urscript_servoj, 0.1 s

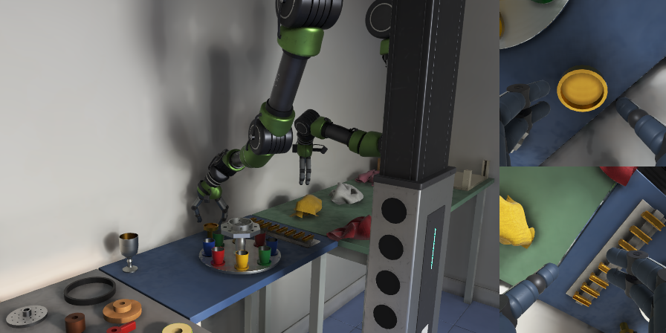R joints 0 -14 117 -30 -76 -130, 413 -278 1003, 0 0 -100, -65 76 0, 47, tips 0 -33 146, 12 31 147, -12 31 147. L joints -25 22 51 -39 -50 -100, 606 29 870, 8 -11 -99, 84 55 0, 65, tips 0 42 146, 12 -40 147, -12 -40 147. Torso joints 819. Base. Camera -530 1118 1410, 64 -74 -21, -75 -66 1
servoj([0.0065, -0.2520, 2.0434, -0.5283, -1.3265, -2.2750]) # right
rq_move(160) # right
set_thumb([0.000, -0.033, 0.146]) # right
set_index([0.012, 0.031, 0.147]) # right
set_middle([-0.012, 0.031, 0.147]) # right
servoj([-0.4284, 0.3864, 0.8872, -0.6864, -0.8807, -1.7398]) # left
rq_move(124) # left
set_thumb([0.000, 0.042, 0.146]) # left
set_index([0.012, -0.040, 0.147]) # left
set_middle([-0.012, -0.040, 0.147]) # left
set_torso([0.819])
set_base([0.000, 0.000, 0.0000])

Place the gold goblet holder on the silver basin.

rq_move(159) # right
set_index([0.012, 0.032, 0.147]) # right
servoj([-0.4281, 0.3921, 0.8659, -0.6945, -0.8682, -1.7265]) # left
rq_move(122) # left
set_thumb([0.000, 0.043, 0.146]) # left
set_index([0.012, -0.041, 0.147]) # left
set_middle([-0.012, -0.041, 0.147]) # left
